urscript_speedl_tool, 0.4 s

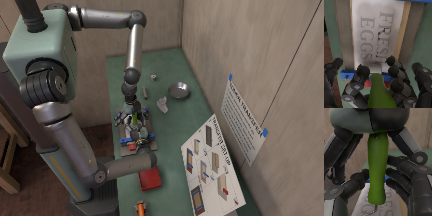R -173 987 816, -28 -9 95, 96 1 29, 24, tips 0 -22 145, 23 20 147, 0 20 146, -23 20 147. L -174 1005 816, 0 100 -2, 98 0 21, 120, tips 0 69 145, 23 -101 131, 0 -68 147, -23 -102 129. Base. Camera 1108, -2 74 67, 100 2 0

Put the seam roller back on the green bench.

speedl(in_tool([0.000, 0.000, 0.000, 0.00, 0.00, 0.00]), a=5) # right
rq_move(181) # right
set_thumb([0.000, -0.003, 0.000]) # right
set_index([0.000, 0.005, 0.000]) # right
set_middle([0.000, 0.003, 0.000]) # right
set_ring([0.000, 0.003, 0.000]) # right
speedl(in_tool([0.000, 0.000, 0.000, 0.00, 0.00, 0.00]), a=5) # left
rq_move(13) # left
set_thumb([0.000, 0.000, 0.000]) # left
set_index([0.000, 0.000, 0.000]) # left
set_middle([0.000, 0.000, 0.000]) # left
set_ring([0.000, 0.000, 0.000]) # left
set_base([0.000, 0.000, 0.000])
